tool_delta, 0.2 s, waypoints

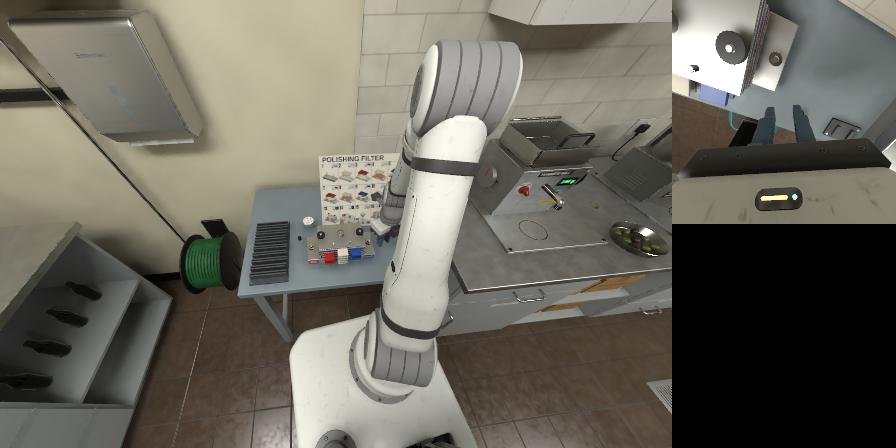R 169 655 464, -1 100 0, 84 1 54, 24. Base. Camera 1620, 0 77 64, 100 0 0

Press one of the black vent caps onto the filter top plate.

R444531565500500522500 B500500500
